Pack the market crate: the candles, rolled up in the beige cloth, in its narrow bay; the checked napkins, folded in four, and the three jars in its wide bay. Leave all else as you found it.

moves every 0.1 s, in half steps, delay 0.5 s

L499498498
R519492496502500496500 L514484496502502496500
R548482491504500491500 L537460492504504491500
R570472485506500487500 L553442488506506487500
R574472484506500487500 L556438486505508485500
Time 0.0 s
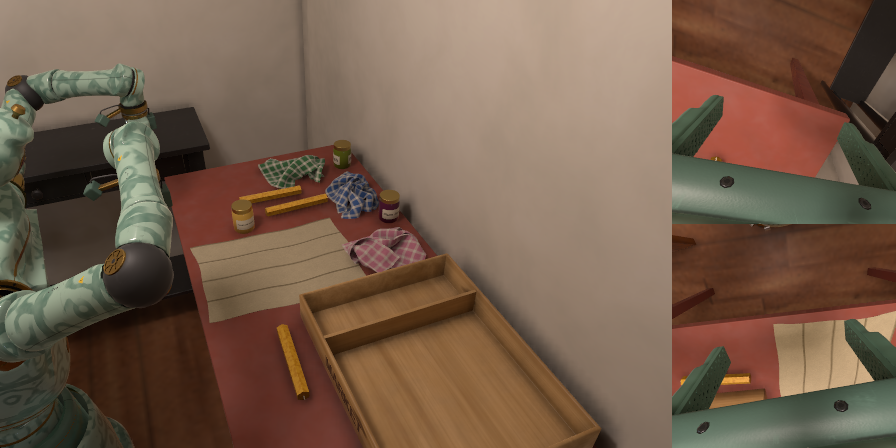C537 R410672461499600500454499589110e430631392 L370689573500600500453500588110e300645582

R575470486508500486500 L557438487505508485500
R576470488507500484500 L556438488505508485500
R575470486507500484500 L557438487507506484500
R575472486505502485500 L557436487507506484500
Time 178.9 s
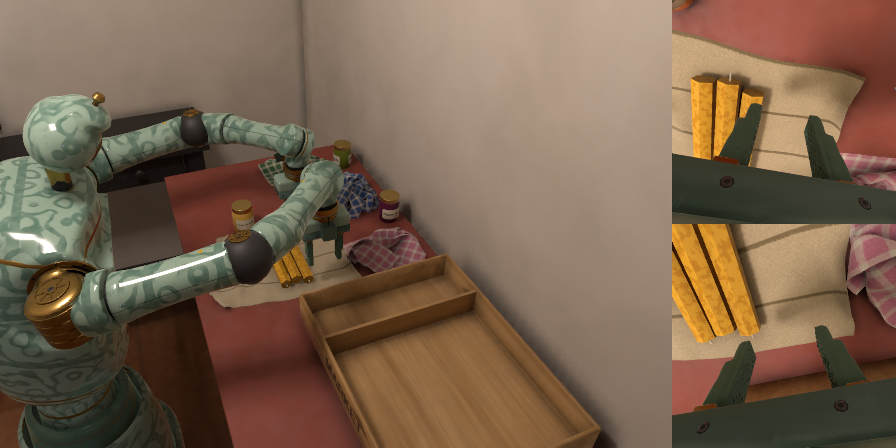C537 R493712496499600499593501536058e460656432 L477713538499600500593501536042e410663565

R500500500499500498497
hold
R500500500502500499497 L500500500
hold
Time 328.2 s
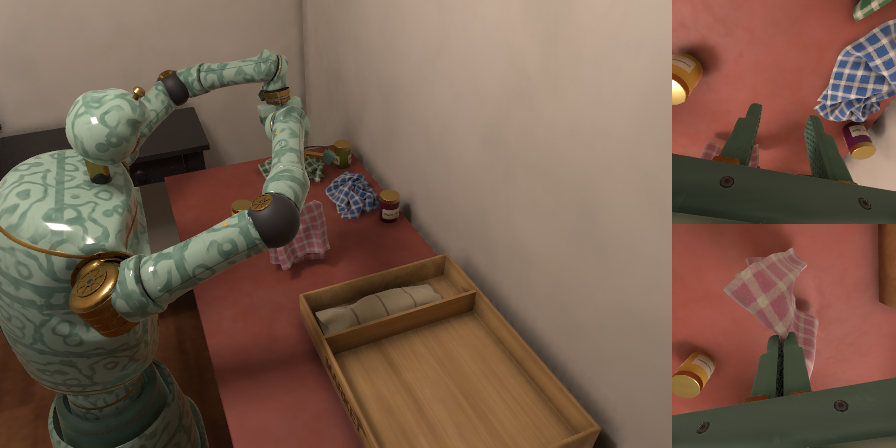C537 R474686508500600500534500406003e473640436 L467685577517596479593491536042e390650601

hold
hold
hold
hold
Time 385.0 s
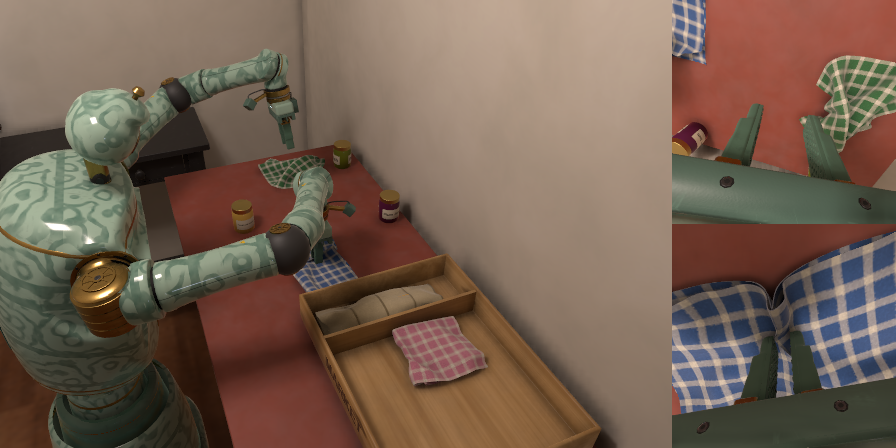C537 R486726513500600501536501407014e476661442 L466687588514598487466517592040e390656602

hold
hold
hold
hold
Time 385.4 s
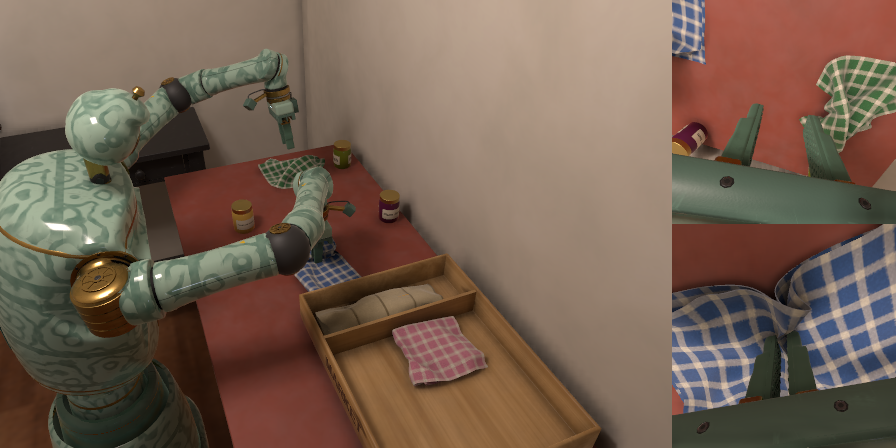C537 R486726513500600501536500407008e476661442 L466687588514598487466517592040e390656602

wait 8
R499508498497500499497
hold
hold
R501508497500500500504
hold
hold
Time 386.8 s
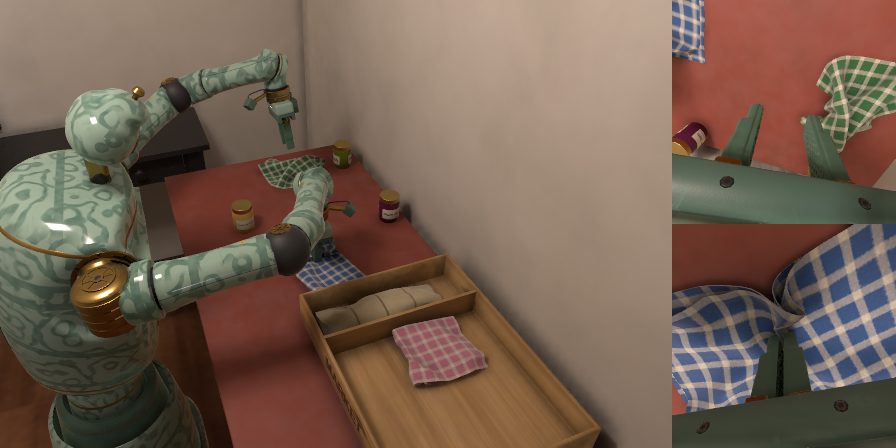C537 R486726513500600501536501407002e476661442 L466687588514598487466517592040e390656602

hold
hold
R499496498
R499482498
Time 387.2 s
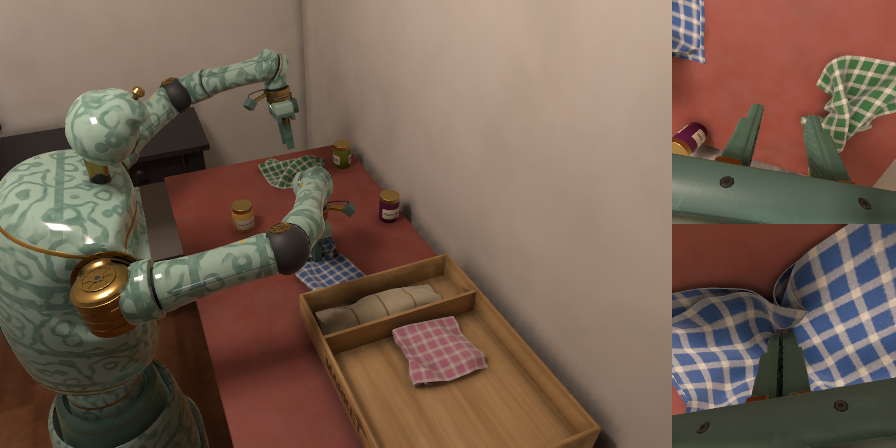C537 R486726513500600500536500407002e476661442 L466687588514598487466517592040e390656602

R499472498
R499464498
R499454498
R500442500
R500436500
R498438501
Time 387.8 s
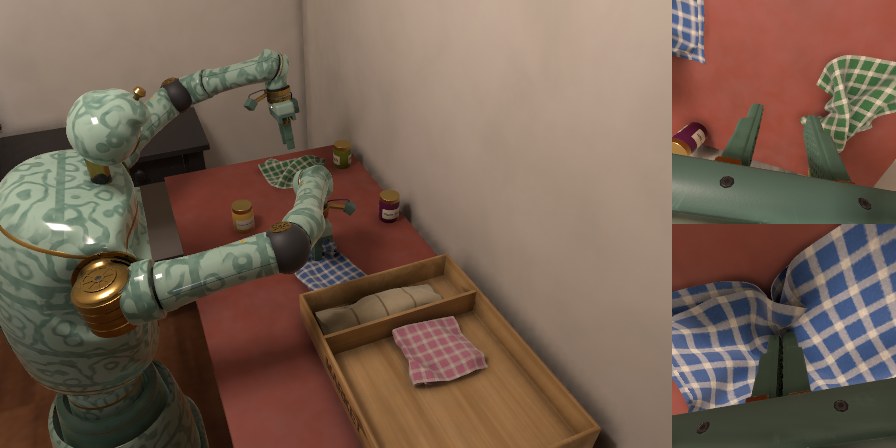C537 R486724513500600500536500407002e476660442 L466687588514598487466517592040e390656602

R500460500
R499484498
hold
hold
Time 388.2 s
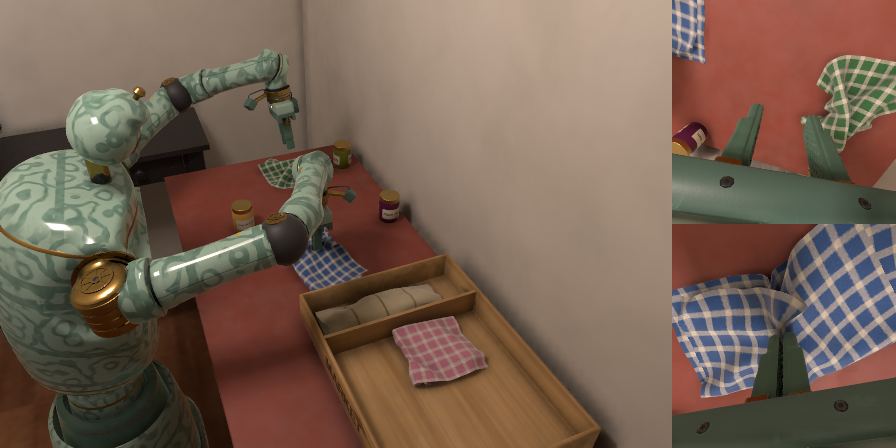C537 R486713513500600500536500407002e475652441 L466687588514598487466517592040e390656602

hold
R485500495 L505502488503516501500
R471502489 L510506478506532499500
R466502485 L515508470508540498500
R466500485 L515506470508540498500
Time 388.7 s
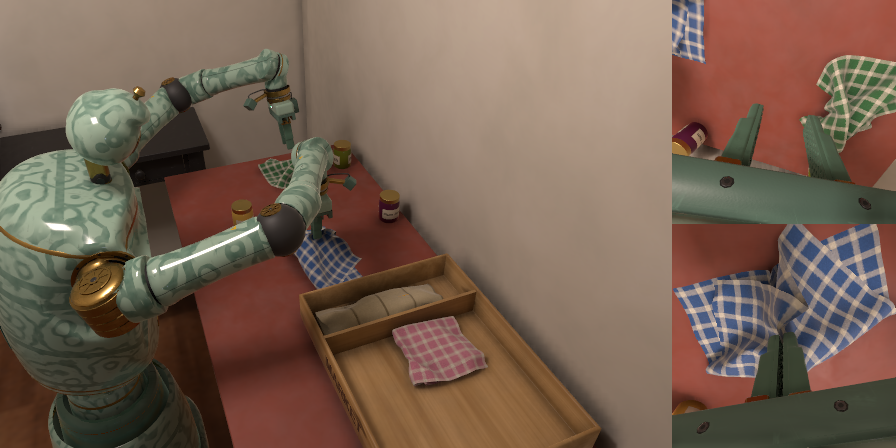C537 R486708513500600500537500407002e474649441 L466687588514598487466517592040e390656602

R465500488 L513506471508540498500
R464502486 L513508471508540498500
R461512486 L512508472509538499500
R460522484 L513510471507538500500
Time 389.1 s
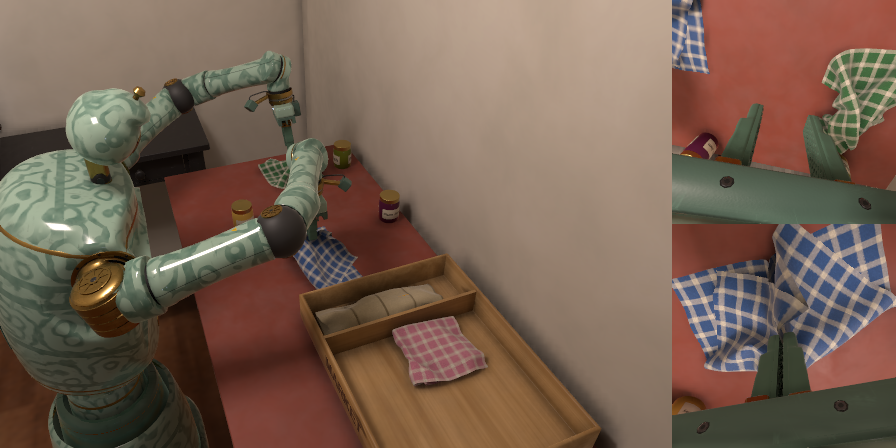C537 R483708512501600500537500407002e475649440 L467688585513598488480515597040e392656602

R458528483 L513512471508540502500
R458528483 L512512472508540502500
R458526483 L512510472508538502500
R460524484 L513510474507536500500
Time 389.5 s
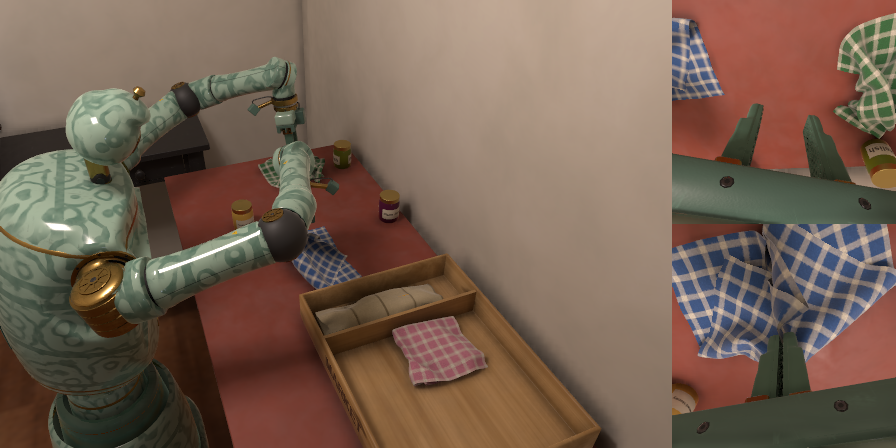C537 R475709509501600500536500407002e476649436 L471690579511599490512508599040e398658599

R473516490 L508506482504524500500
hold
hold
hold
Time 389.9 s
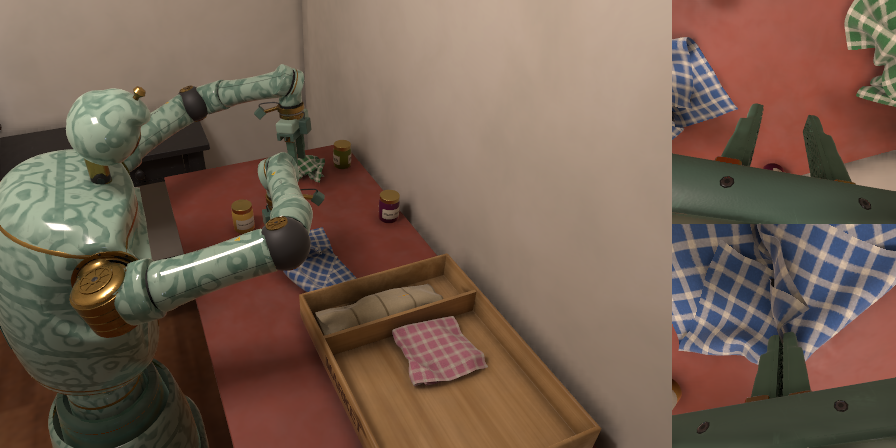C537 R467714506501600500536500407002e477651435 L473692574507599493536504593040e402659596

L500500500
R499496498500502500538 L501500497501502502500
R501474497500510500500 L503506489505512504500
R501450495500520500500 L506512478507522505500
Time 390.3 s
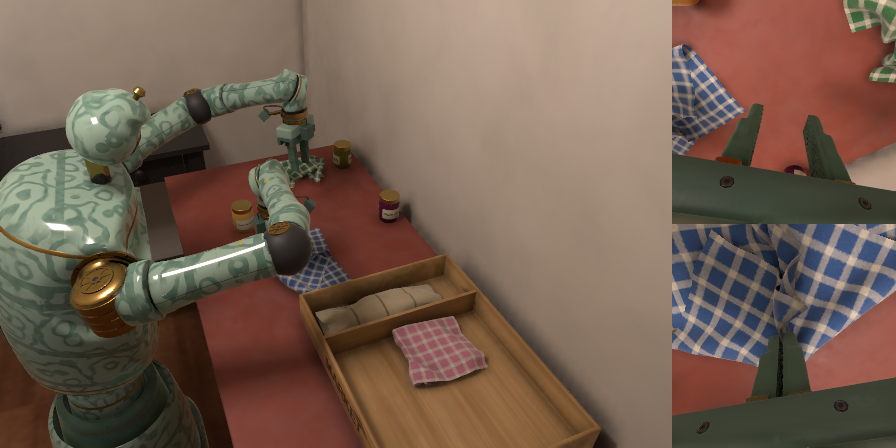C537 R463717504500600500536500407002e477653434 L475694571506600495549502587040e406660594

R503436494502524499500 L507518473509528507500
R505438493502526499500 L507518473507528508500
R520464491500530500500 L506516475505522504500
R536490490500534500500 L507514477503518501500
R547506489500536500500 L507512477500516500500
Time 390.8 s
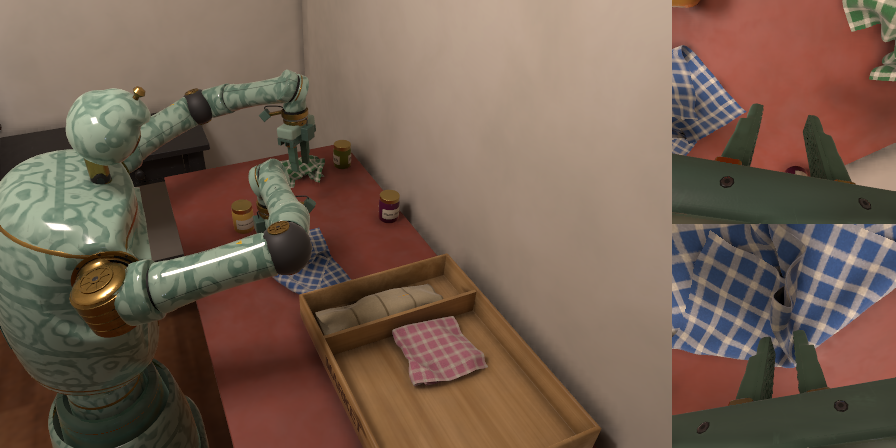C537 R463714504500600500532499405040e477651433 L475695569504600496553501585040e408660592

R549506488500536500500 L507512477500516500500
R547506489500536500500 L507512477500514500500
R547506489500536500500 L507512477499514498500
R549506488500536500500 L507512477499514498500
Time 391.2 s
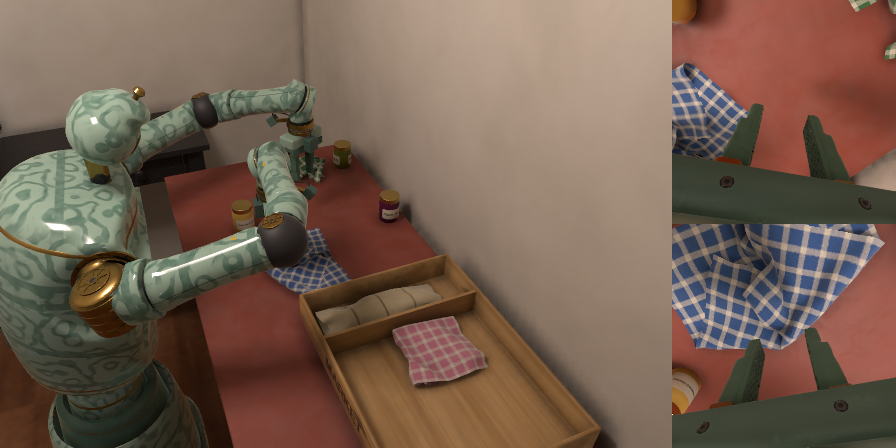C537 R466704502500600500512500401040e476647430 L477698564500600500568500574040e412662589

R549506488500536500500 L507510477500516500500
R547506489499536498500 L507512477500516500500
R545506490499536498500 L507512477500514500500
R545506490501536497500 L507512477500514500500
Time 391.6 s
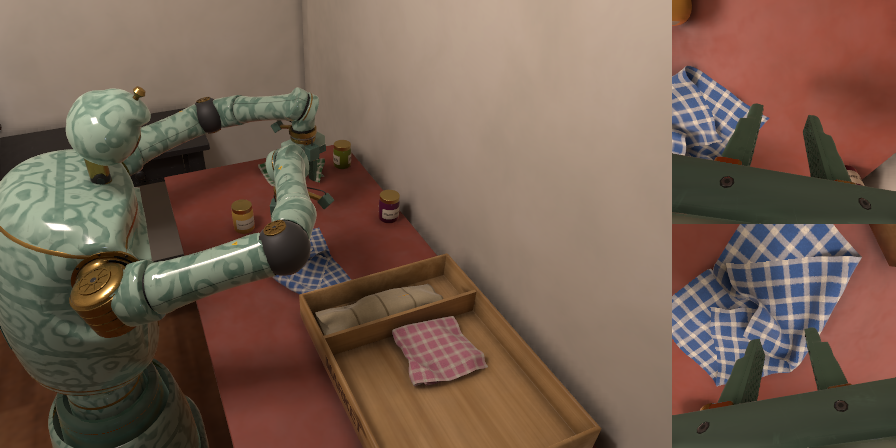C537 R476706500500600500486500401040e477649427 L479701559500600500575500566040e415664586

R547504489502536499500 L507512477500514500500
R549504488500536500500 L509512476500516500500
R547506489500538500500 L507512477500516500500
R548506491501536497500 L507512477499514498500
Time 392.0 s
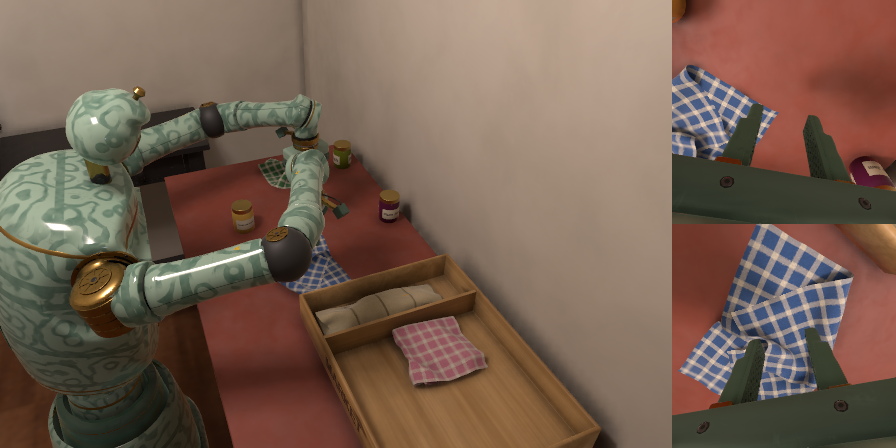C537 R485707498500600500464500407040e478650426 L480703555500600500581500558040e417666584

R547506489501536497500 L507512477499514498500
R547506489499536498500 L507512477502514499500
R545506490500534500500 L506510478502514499500
R528502493500522500500 L504506486500510500500
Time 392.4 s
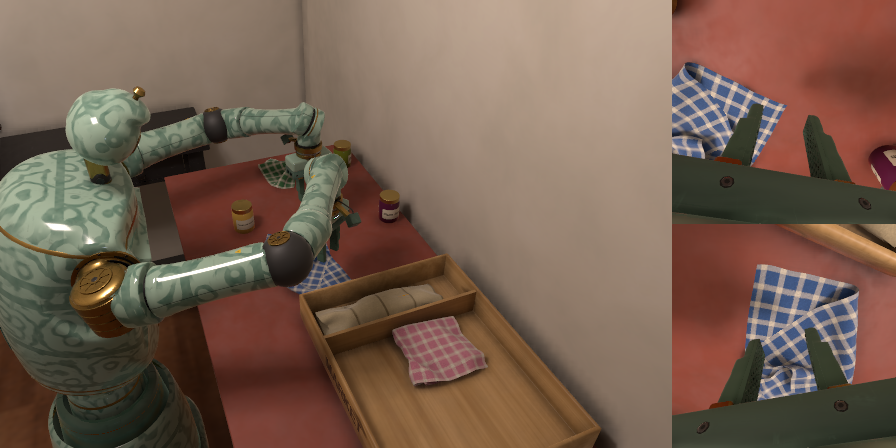C537 R496708495499600500438499421040e478653425 L483706550500600500588500548040e420669581

hold
hold
hold
hold
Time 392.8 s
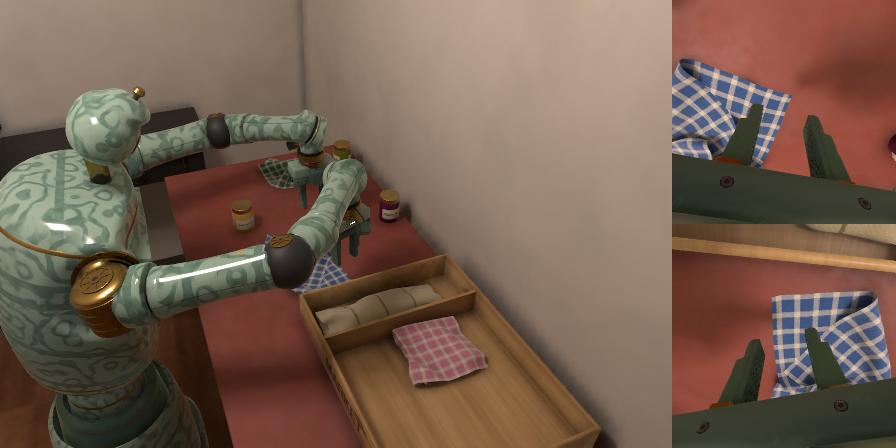C537 R506710493500600500420500440040e479655427 L484709545500600500592500538040e422671578

hold
R498498501
hold
R498498501
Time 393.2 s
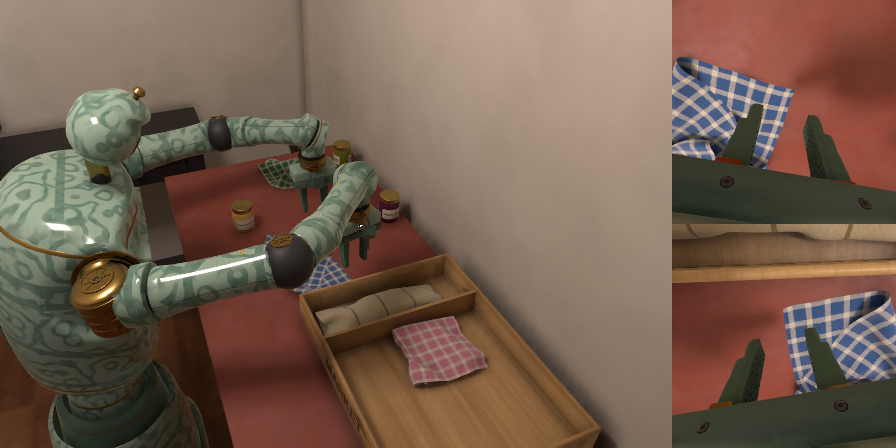C537 R509710493500600500416499446040e479655427 L485710544500600500594500535040e423672577

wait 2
R490518494500504500500 L495520496500502500500
R483538491500506500500 L491540493500506500500
R481550488500508500500 L489550493500508500500
R483548487502508499500 L490548494500508500500
R481546488502508499500 L490548494500508500500
R481544488500508500500 L490546494500508500500e491544501
R487536494 L493538495
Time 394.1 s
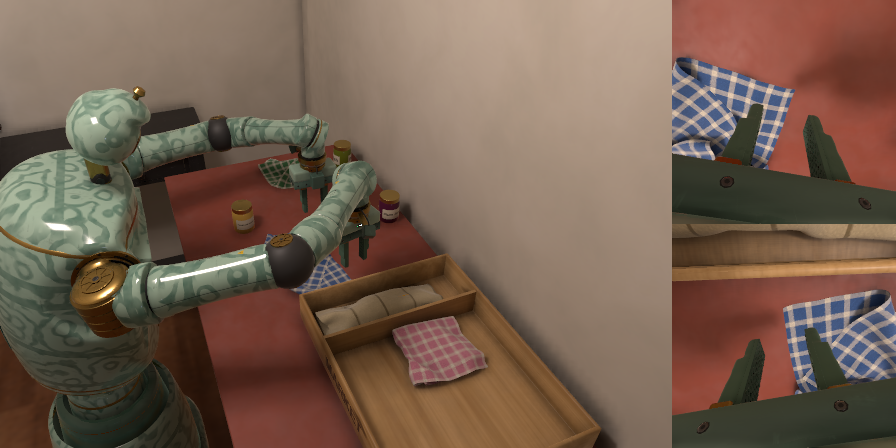C537 R508713492500600500415499447040e479657426 L484713544500600500594500535040e422675577

R495524496 L496526498
R499510498
hold
L500502500
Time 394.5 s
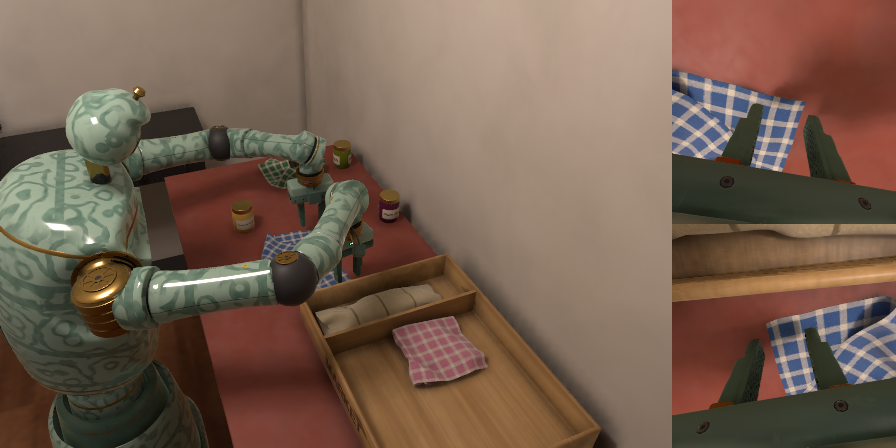C537 R504723490500600500412500452040e480663421 L482723543500600500596500529040e421683578

hold
R499506498500500500497 L500502500500500500497
R498506497 L497502499500500500496
R496506498500500500497 L495502499500500500497
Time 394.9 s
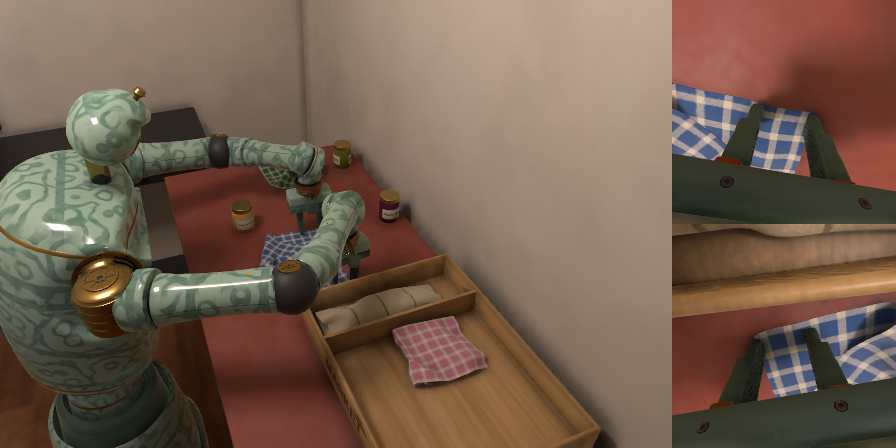C537 R503726489500600500412500453040e480664421 L482727542500600500596500528040e420686578

R495506496
R495506496498500501497 L495502499500500500497
R494506497 L495500499
R494506497500500500497 L495502499500500500497
R494506497 L495502499
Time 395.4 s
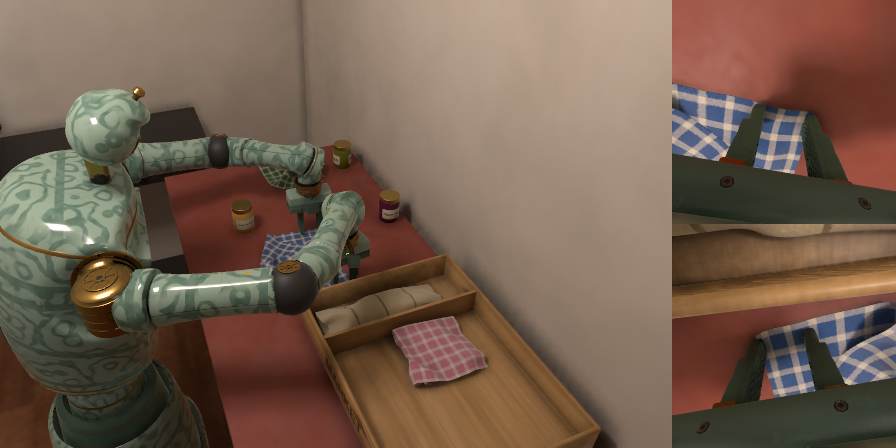C537 R503726489500600500412500453034e480664421 L481727542500600500596500528034e420686578

R494506497500500500497 L494502497500500500497
R494506497
R494506497498498501497 L496502498500500500497
R495506496
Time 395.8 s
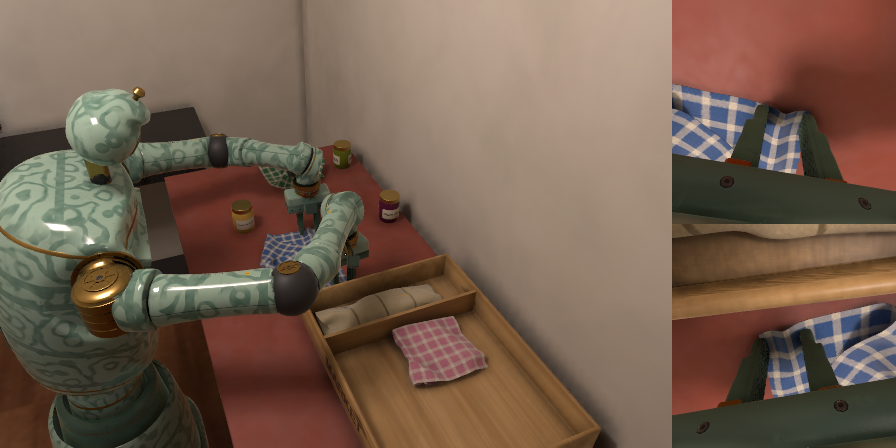C537 R502726489500600500411500454028e480664420 L480727542500600500596500528028e420686579

R498506497500500500497 L497502499500500500497
hold
R499506498498500501497 L497502499500500500497
hold
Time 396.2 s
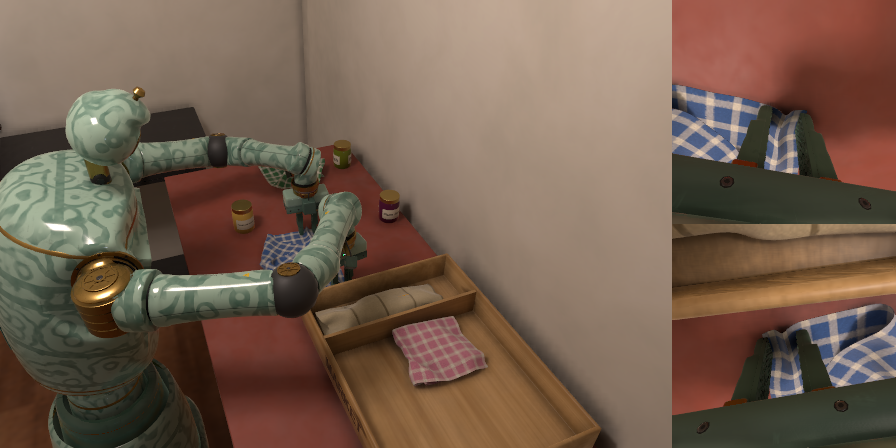C537 R501726488500600500411500454021e480664419 L480727542500600500596500527022e419686579

R499506498500500500497 L500502500500500500497
hold
R499506498500500500497 L500502500500500500497
R500506500498500501496 L500502500500500500496
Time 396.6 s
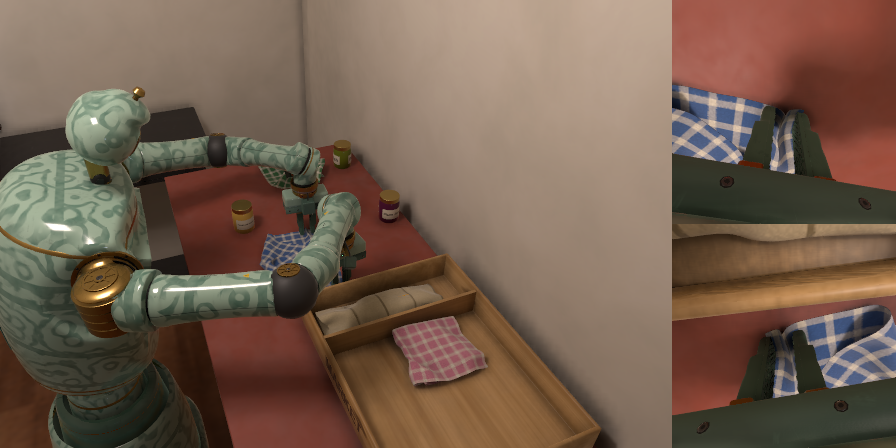C537 R501726488500600501412501453018e480664419 L479727542500600500596500527018e419686579

R500506500498500501497 L500502500500500500497
R500506500500500500497
L500502500500500500497
R500506500500500500497
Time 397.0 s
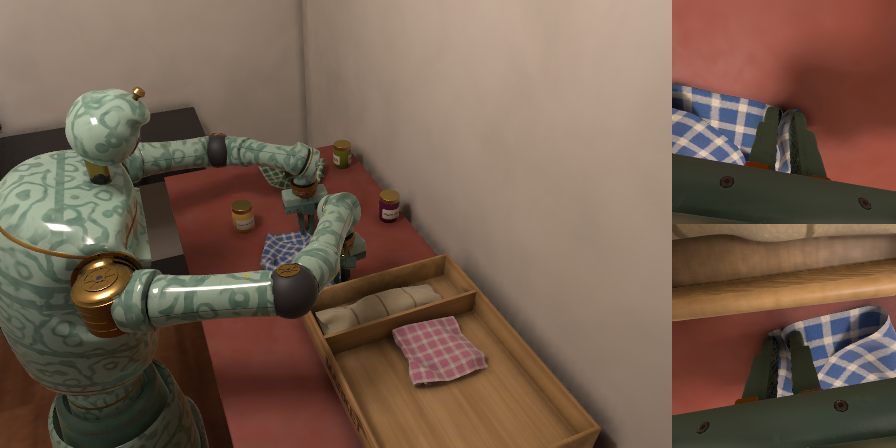C537 R501726488500600501412500453013e480664419 L479727542500600500596500527012e419686579

hold
L500502500500500500504
R500506500498498501504
hold
